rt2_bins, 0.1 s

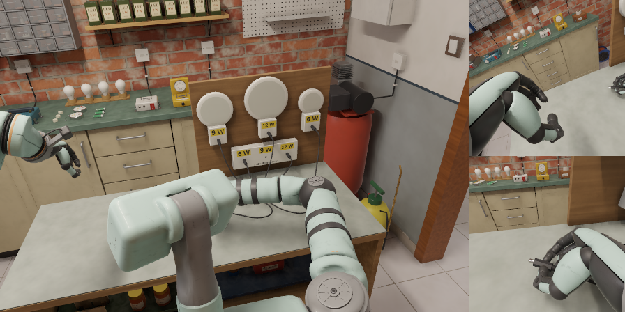R 687 25 23, 29 67 -68, 90 -43 -4, 2, tips 14 27 90, 16 46 92, 5 38 54. L 527 242 278, 8 -37 -93, -98 -20 0, 13, tips 14 -22 90, 14 -57 91, 5 -36 62. Base. Camera -199 -10 677, 86 -14 -50, -20 -98 -6

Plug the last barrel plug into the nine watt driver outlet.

0 119 118 137 137 136 121 255 128 130 127 128 127 127 128 128 127 128 128 128 128 128 128 215 128 128 128 128 128 128 128 128 128 128 128 128
